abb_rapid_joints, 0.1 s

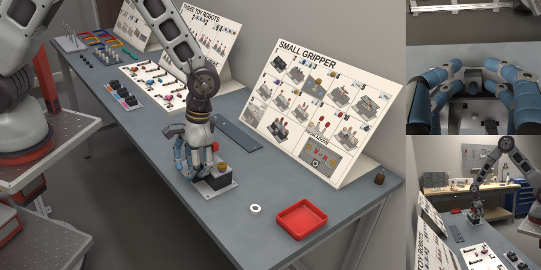R joints -20 35 115 -11 38 -118, 718 133 45, -8 -15 -99, -84 55 -2, 31, tips 18 -24 147, 18 23 146, -18 24 147, -18 -25 147. Torso joints 439. Camera 1029 -472 619, -34 75 -56, 91 41 0
MoveAbsJ [-20.0,34.6,114.8,-10.8,38.4,-118.0], vmax, fine, tool0;
g_MoveTo 30.8;
Set_thumb [18.2,-23.6,146.8];
Set_index [18.4,23.2,146.4];
Set_middle [-18.4,24.5,146.5];
Set_ring [-18.4,-24.5,146.7];
Set_torso [439.3];

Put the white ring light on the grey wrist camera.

MoveAbsJ [-20.0,34.1,114.8,-10.6,38.9,-118.1], vmax, fine, tool0;
g_MoveTo 31.4;
Set_thumb [18.2,-23.8,146.9];
Set_index [18.4,23.7,146.5];
Set_middle [-18.4,24.7,147.0];
Set_ring [-18.4,-24.5,146.4];
